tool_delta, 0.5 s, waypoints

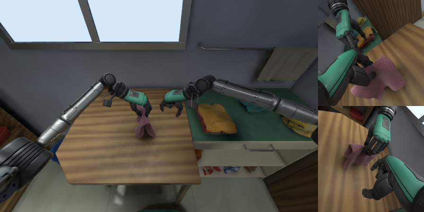R 52 445 409, -6 100 3, -91 -7 41, 39, tips 14 10 124, 15 84 125, 7 43 74, -10 41 66, -22 39 60. L -78 463 411, 12 99 0, -99 12 -3, 5, tips 17 -40 123, 22 -61 126, 5 -60 126, -13 -56 123, -27 -55 109. Base. Head 0 41. Camera 1376, 0 70 71, 100 0 0

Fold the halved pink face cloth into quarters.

R500500500500500500501t500500500i500500500m499500500r500500500l501500500 L508533520512500500495t502468484i497522491m500512495r500504499l500501500 B500500500
